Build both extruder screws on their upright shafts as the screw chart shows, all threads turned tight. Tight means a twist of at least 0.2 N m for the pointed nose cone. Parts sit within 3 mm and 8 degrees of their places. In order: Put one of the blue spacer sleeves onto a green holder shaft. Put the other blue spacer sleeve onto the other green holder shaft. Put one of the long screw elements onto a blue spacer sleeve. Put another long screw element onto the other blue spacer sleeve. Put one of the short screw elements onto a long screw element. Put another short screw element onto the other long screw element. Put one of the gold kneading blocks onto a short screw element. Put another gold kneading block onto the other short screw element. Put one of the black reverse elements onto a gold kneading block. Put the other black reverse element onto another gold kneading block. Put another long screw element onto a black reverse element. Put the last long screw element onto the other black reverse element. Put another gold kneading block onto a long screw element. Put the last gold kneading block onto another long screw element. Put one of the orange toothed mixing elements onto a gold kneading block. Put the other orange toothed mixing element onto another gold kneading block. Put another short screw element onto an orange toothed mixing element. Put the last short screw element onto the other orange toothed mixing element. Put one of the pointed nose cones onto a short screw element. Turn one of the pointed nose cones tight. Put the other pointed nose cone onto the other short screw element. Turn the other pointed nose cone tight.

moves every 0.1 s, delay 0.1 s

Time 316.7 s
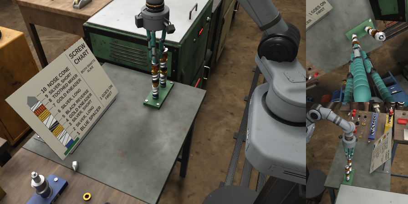C544 R504646469500600500520500598026e552551443

R500500500500511500500
R500500500500531500500
R500500500500546500500e501502501
R500500500500550500500
R501500500500543500500
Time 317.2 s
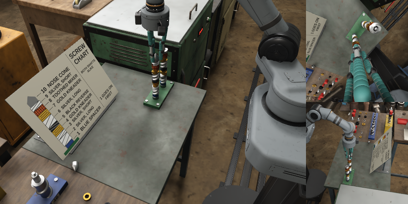C544 R504646469500600500570500571026e553552443

R500500500500530500500
R500500500500521500500
R500500500500518499500
R500500500500517499500
R500500500500518500500
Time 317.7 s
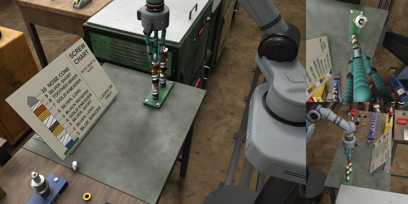C544 R504646469500600500592500539026e552552443

R500500500500499500500
hold
hold
hold
hold
hold
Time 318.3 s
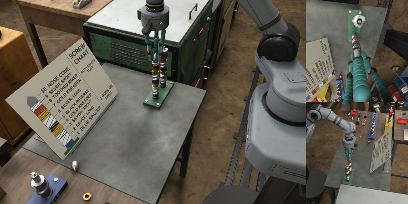C544 R504646469500600500593500537026e552551443

R500500500500503500500
R500500500500518500500
R500500500500536500500
R500500500500544500500
R500500500500542500500
R500500500500528500500
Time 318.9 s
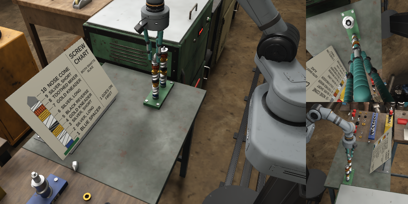C544 R504646469500600499600500497026e552551444

hold
hold
hold
R500500500500502499520
hold
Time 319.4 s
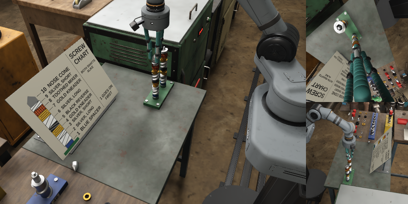C544 R504646469500600499596500473026e552551443

hold
hold
hold
hold
R500495500
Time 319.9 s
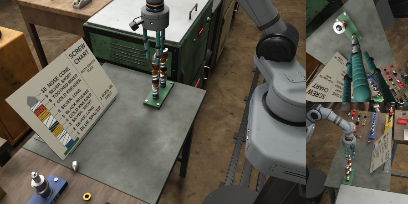C544 R504646469500600499596499472046e552551443

R500485500
R497476497501497500500
R492470491501494500500
R486479483501490500500
R480498476501485500500
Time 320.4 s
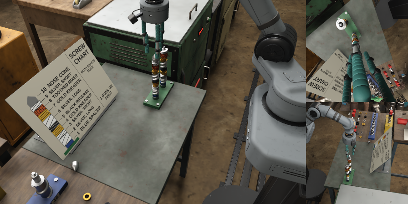C544 R502635467500600500597500478046e552547440

R477512472501482500500e486507488
R477517471501482501500
R478517471501482501500
R477516470500481501500
R476517471500481501500
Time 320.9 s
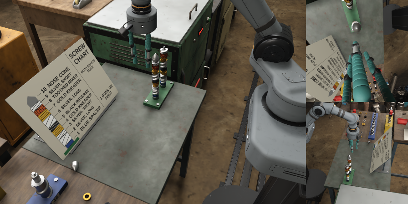C544 R491641453499600502600501507046e545550434

R476517471501482501500
R477516471501482502500
R477516471500482502500
R477516471500482501500
R477517471501482501500
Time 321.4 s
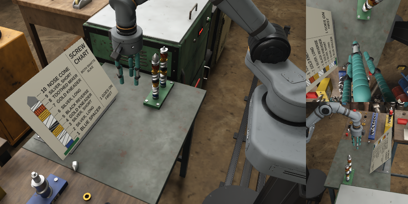C544 R477651435497600502590502544046e532556425

R476517471501482502500
R477516471500482502500
R477516472500482501500
R477517472501482501500e481518484
R476517471501481501500
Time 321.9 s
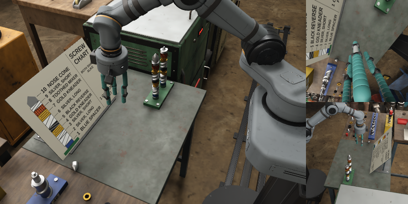C544 R464660420495600502570502572046e521564416

R477516470501481502500
R477516471500482502503
R477517471500482502500
R476517472501482501500
R476517471501482501500
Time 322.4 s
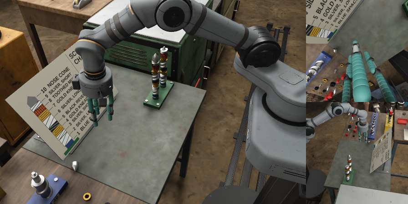C544 R452669404492600501541502591049e510574406

R476516471501482502500
R477516471500482502500
R477516471500482502500
R477517471501482502500
R477521472501482502500
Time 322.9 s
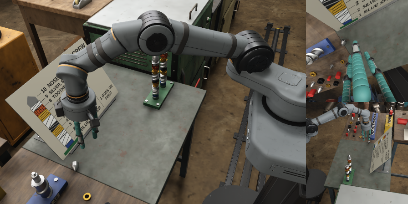C544 R440677390491600500511501599049e501583397

R479528475501484501500
R483529482500489501500
R489525490500494501500
R495516498
R499507500
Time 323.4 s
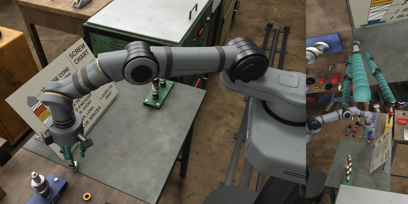C544 R431692378491600499486500599049e492599387

hold
hold
R498509500500499501500
R497517500
R498519500500499500500
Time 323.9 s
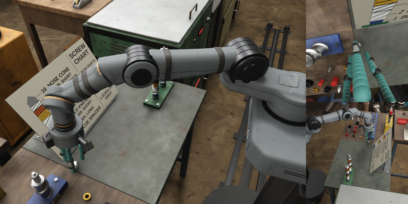C544 R430695378489599499485500599049e492602387

R498517500
R499515501
R499513500
R498507500
R499503499
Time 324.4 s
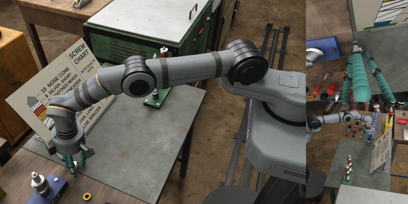C544 R430703378490599499484500599049e491608386

hold
hold
R500500500500500500460
R500500500500500500460
R500500500500500500460
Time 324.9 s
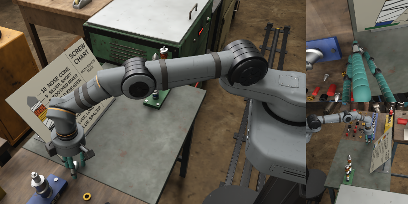C544 R429703378490599499484500599046e491608386

R500500500500500500460
R500500501500500500462
hold
hold
hold
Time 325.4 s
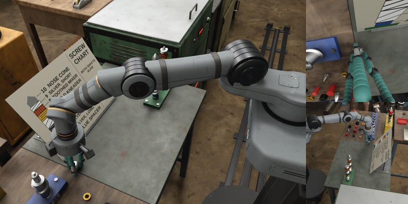C544 R429703378490599499484500599032e491608386

hold
hold
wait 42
R501490500
R502479501e505484506
R506466504498501501500
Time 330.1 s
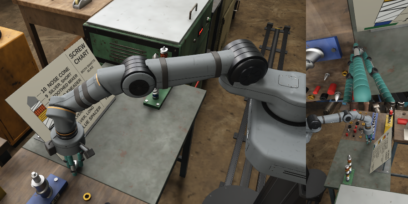C544 R429699378489599499484499599032e492604387

R511459509496502501500
R517458519492504502500
R523462526489505502500
R526465532487506503500
R527467533486507504500
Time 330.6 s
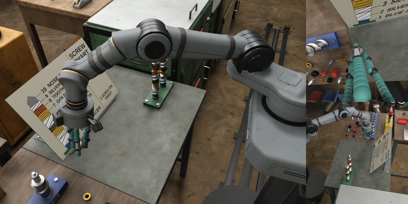C544 R437680387484598488490511599032e502587400

R527469533486507504500
R526469533486506503500e538481543
R526468534486506503500
R526468534485507504500
R526468533485507504500
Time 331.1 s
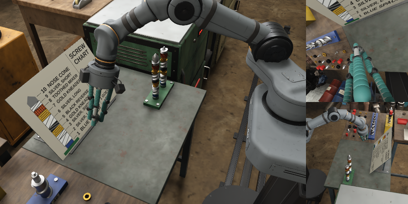C544 R452663405473590467501534594032e523573423

R526468533486506504500
R526469534486506504500
R526471535485507505500
R527473537485507505500
R528475538485507505500
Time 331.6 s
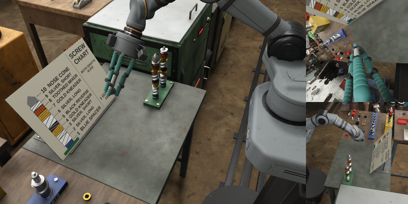C544 R466647423460577450508557582032e543566440

R529478539484507505500
R530482540484508505500
R530485540484508505500
R530488541484508506500e528516532
R530491541484508506500e529522531
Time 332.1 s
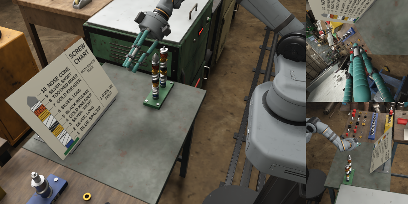C544 R482637445445556438511579561032e561567456

R530494541484508506500e527524531
R531496541484508505500
R530498541484508505500
R530498542484508506500
R530499541484508506500
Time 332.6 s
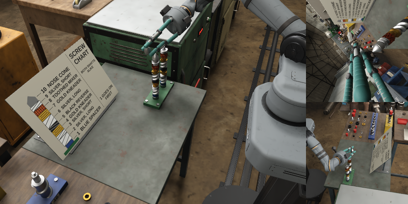C544 R500634469429527435509595530032e578582476

R530498541484508506500
R529499540485508506500
R525506536486507505500
R519513529487506504500
R507517516491504503500
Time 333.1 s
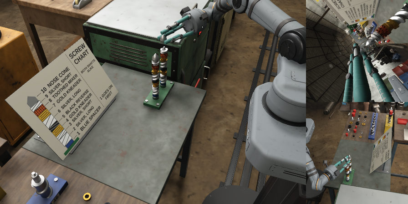C544 R514635488420505440502600505032e588597486

R498517503
R495511496500501500500
hold
R500500500
hold
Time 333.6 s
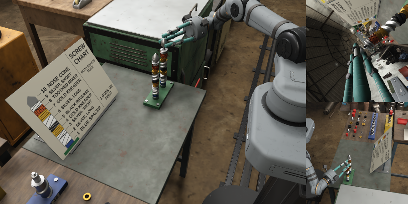C544 R515641490418500442500600500032e589607488

hold
hold
hold
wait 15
R500500499
R500501498
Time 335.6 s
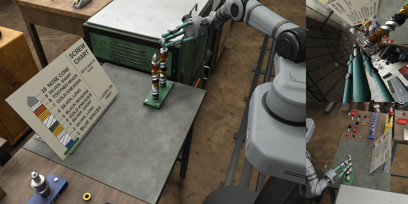C544 R514641490418500442500600500032e589607487

R500502498
R501502499
R500502499
R500502500
R500502500
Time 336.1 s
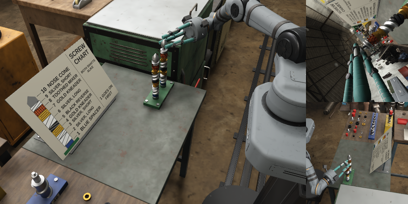C544 R515642490418500442500600500032e589607487

R500502500
R500502500
R500502500
R500502500
R500502500
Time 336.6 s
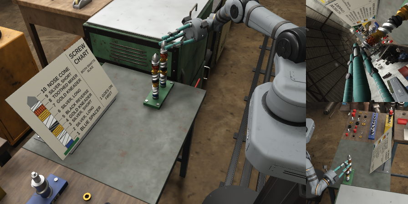C544 R515643490418500442500600500032e589608488

R500502500
hold
R500501500
R500501500
R500501499
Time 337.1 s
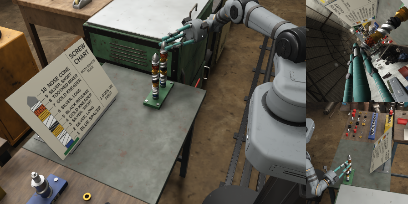C544 R515645490418500443500600500032e589609488

R500501499
R500502499
R500502499
hold
hold
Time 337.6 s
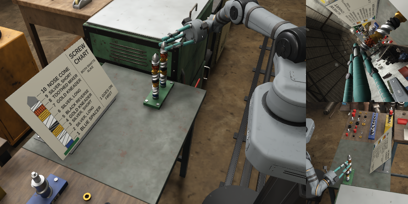C544 R515645490418500443500600499032e589610488

hold
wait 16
R500503499500500500520
hold
hold
hold
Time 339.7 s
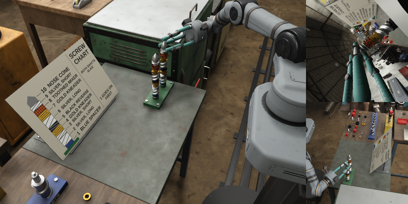C544 R515646490418499443500600499043e589610488

hold
hold
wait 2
R501499500505500493500
R501499501509500487500
R502498501511500484500
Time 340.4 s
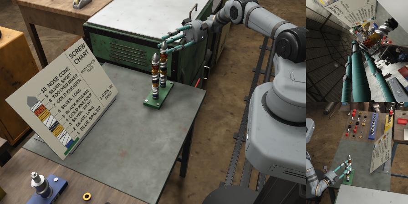C544 R515645490418508443507600504052e589602487

R502499501511499484500
R501498501511499484500
R501498501511500484500
R501498500511500484500
R500499500511499484500
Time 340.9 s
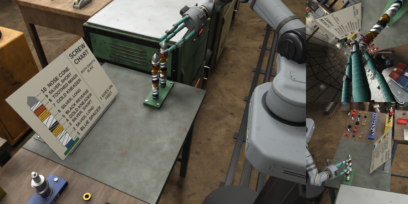C544 R515644490426542448535591523052e588580481

R499499500511499484500
R499499500512499484500
R499499500512500485500
R499499499511500485497
R498500499511500484500
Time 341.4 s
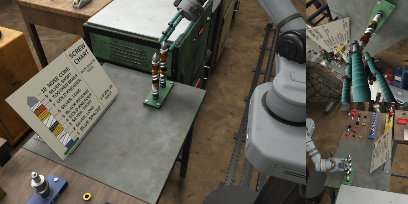C544 R515644490442571460559570540052e582565472

R498501499511499484496
R498501498510499484500
R499501498511500484500
R498502499511500484497
R498503499511499484495e478494484
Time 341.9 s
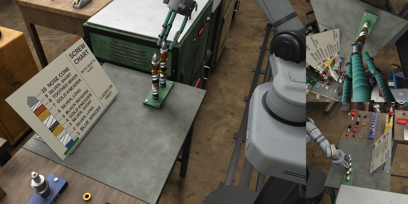C544 R514644490466591477575541552046e571557462

R498503500511499484500
R499503500511500484500
R499503500511500484500
R500503500511500485500
R500502500507500490500
